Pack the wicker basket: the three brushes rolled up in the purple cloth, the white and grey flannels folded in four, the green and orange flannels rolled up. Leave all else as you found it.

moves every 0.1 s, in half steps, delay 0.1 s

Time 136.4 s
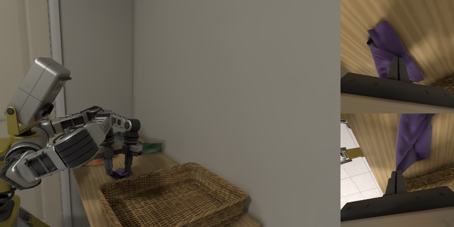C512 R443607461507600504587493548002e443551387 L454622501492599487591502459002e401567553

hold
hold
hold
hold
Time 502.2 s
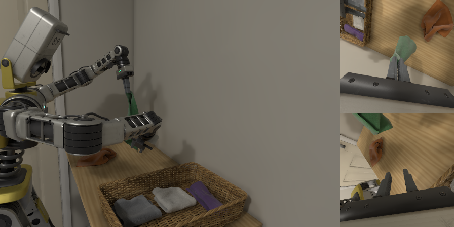C512 R468585479468571563589545494030e450541382 L447535544520596481443527578004e378519577

hold
hold
hold
hold
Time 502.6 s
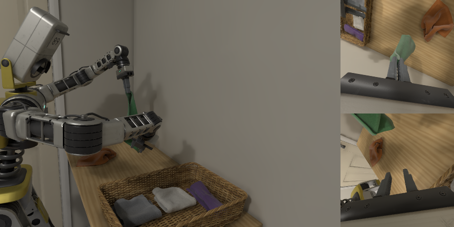C512 R468585479468571563589545494030e450541382 L447535544520596481443527578004e378519577

hold
hold
hold
hold
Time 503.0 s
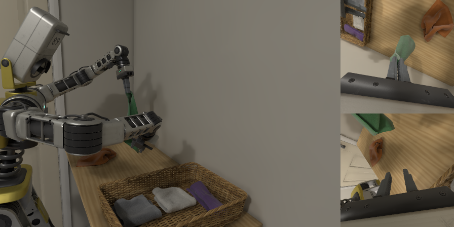C512 R468585479468571563589545494030e449541382 L447535544520596481443527578004e378519577

hold
hold
hold
hold
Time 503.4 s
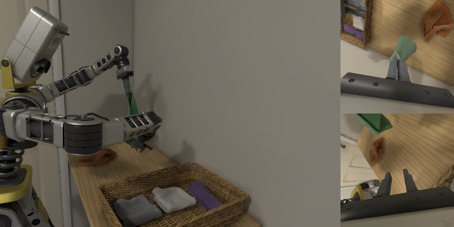C512 R468585479468571563589545494030e450541382 L447535544520596481443527578004e378519577

hold
hold
hold
hold
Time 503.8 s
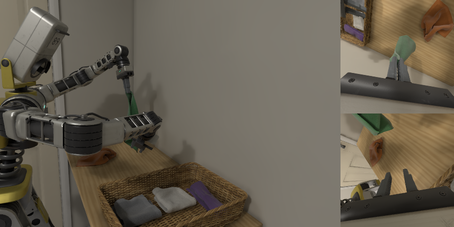C512 R468585479468571563589545494030e450541382 L447535544520596481443527578004e378519577

hold
hold
hold
hold
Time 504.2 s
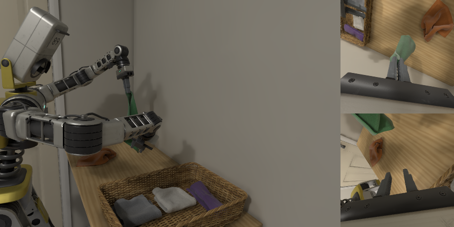C512 R468585479468571563589545494030e450541382 L447535544520596481443527578004e378519577

hold
hold
R499498502505498498500 L500498500500508500500
R500498504508496498500 L498498499500518500500
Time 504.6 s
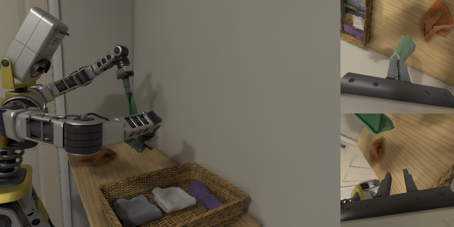C512 R468585479468570564589545494030e450541382 L447535544520596481444527578004e378519577

R499500506509496496500 L498500499500520500500
R501500507509496496500 L498500499500520500500
R499500506509494496500 L498500499500520500500e496492498
R500500504509494496500 L498500499500520500500
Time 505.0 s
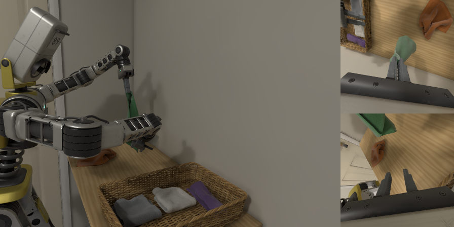C512 R468585481468567567590543500030e449542381 L447534544517596478456527586004e379519576

R499500506510496494500 L497498501500518500500e496492498
R501498507510496494500 L498500499500520500500
R499498506509494496500 L496500498501520498500
R500500504509494496500 L498500499500520500500
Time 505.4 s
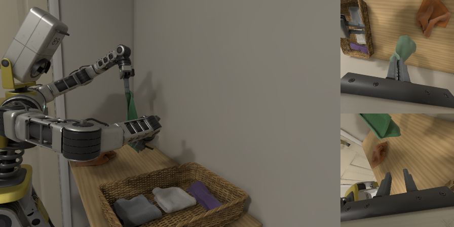C512 R468585482468563571592539507030e449544381 L446534544513596476469527591004e379518575

R499500506509496496500 L498500499500520500500e497490496
R501498507509496496500 L498500499500520500500
R499500506509494496500 L496498500500518500500
R501500507509494496500 L498500499500518500500
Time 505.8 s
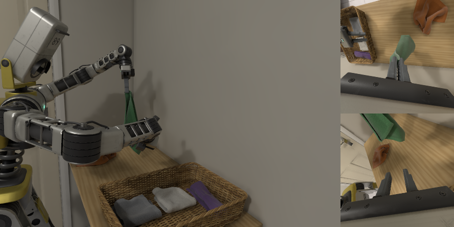C512 R468585483467559574593535513030e449546381 L446534544510596474483527595004e379517575

R502500505510496494500 L498502499500520500500e502498496
R500500504510496494500 L498500499500520500500e498488495
R500500504509496496500 L498498499500520500500
R501498507509494496500 L499498497500520500500e502488492
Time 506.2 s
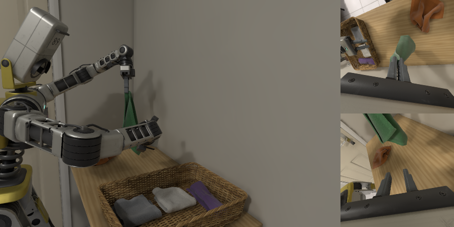C512 R468585484466555577593530519030e449548381 L445534544506596473496527596004e380516574

R499498506509494496500 L498500499500520500500
R499500506507496495500 L497500501500520500500
R499500506507496495500 L498502499500520500500e503496495
R499500506509494496500 L498500499500518500500
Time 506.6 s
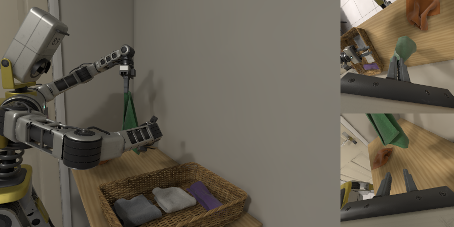C512 R467584486465551579593526524030e449549381 L445534544502596473511527596004e381514572

R500498504512494495500 L498498499500518500500e501492494
R502498505510496494500 L496500498500520500500
R502500505509496496500 L498500499501520498500e501492494
R499500506509496496500 L498500499500520500500e498490492
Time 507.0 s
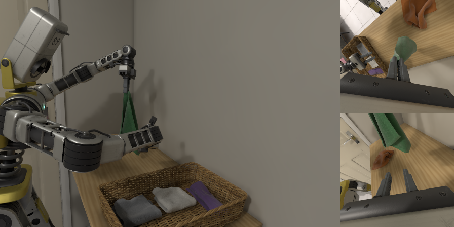C512 R468584487464546581593520530030e449551382 L444535543498596473524527593004e382513571

R499500506509494496500 L498498499500520500500
R499498506509494496500 L498500499500520500500
R499498506509496496500 L498500499500520500500e502492492
R499500506509496496500 L498500499500520500500e496486491
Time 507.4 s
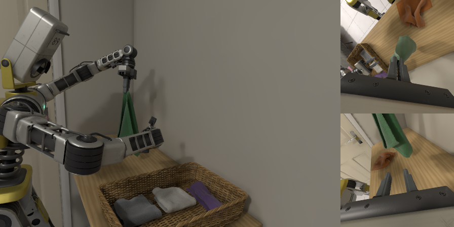C512 R467584488462542583592515535030e449553383 L444535543494596473538527589004e382512569

R499500506509494496500 L496498498500520500500
R502500505509494496500 L498500499500518500500
R502500505510496494500 L498500499500518500500
R499498506510496494500 L498500499500520500500e502492492
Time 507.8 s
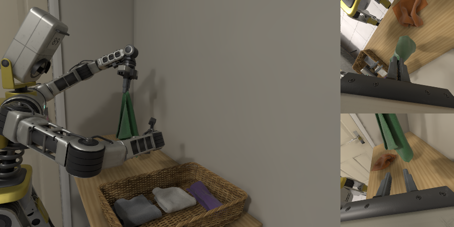C512 R467584490460537584591510539030e449555384 L444534543490596474550527582004e383510567

R497498505509494496500 L498500499500520500500
R499500506509494496500 L498500499500520500500e501490489
R501500507509496496500 L498500499500520500500
R500500504507496495500 L498500499500518500500
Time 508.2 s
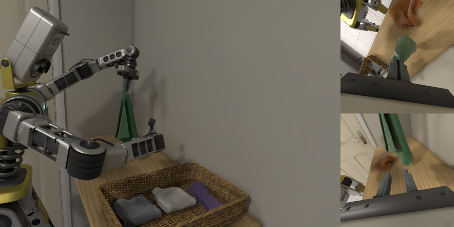C512 R467584491458532585590503543030e450558385 L443535543486596476562527574004e384508566

L498500499500512500500
R499500502
R499500502502500501500
hold
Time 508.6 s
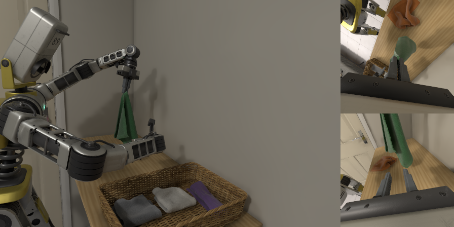C512 R467584492458531585590500545030e450559386 L443534543485596477567527569004e385508565

hold
hold
R500500500
hold
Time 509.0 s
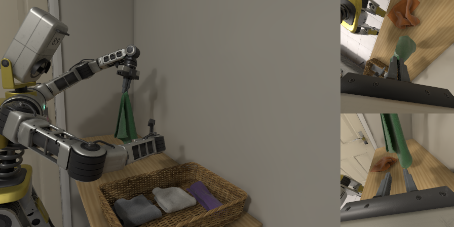C512 R467584492457530585590500545030e450559386 L443534542485596477567527569004e385508565

hold
hold
hold
hold
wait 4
